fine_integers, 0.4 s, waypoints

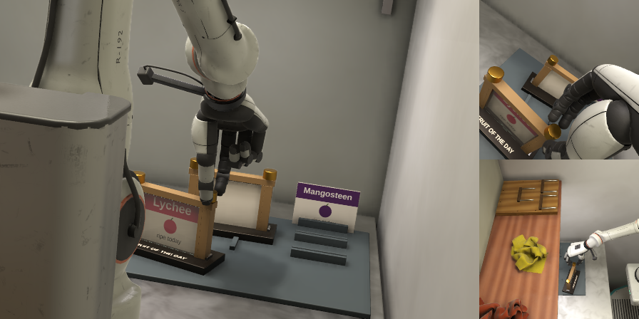R 559 -64 152, 5 0 -100, 100 -4 5, 29, tips 22 41 177, 34 91 178, 9 91 178, -14 57 94, -31 55 85. Base. Camera -702 -247 563, 96 11 -27, 14 -98 12
55871,-6407,15162,22364,21553,465,2880,2168,4120,17682,3357,9118,17781,935,9143,17806,-1419,5744,9355,-3065,5546,8494,0,0,0

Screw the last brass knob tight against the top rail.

55970,-6420,15175,16758,26283,615,2871,2203,4048,17629,3355,9095,17780,936,9148,17807,-1425,5774,9310,-3032,5549,8496,2,-4,0
